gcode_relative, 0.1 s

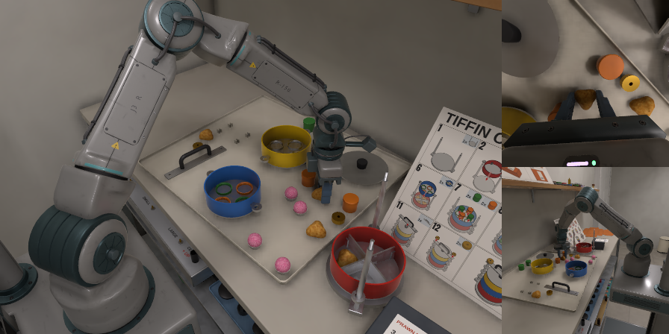R 579 -47 23, 0 0 -100, -61 -79 0, 40. Base. Camera 55 -482 668, 45 62 -64, 79 -62 -5

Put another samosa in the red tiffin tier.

G91 G1 X-1.3 Y-0.8 Z7.9 A0.0 B0.0 C-0.2 S39.1
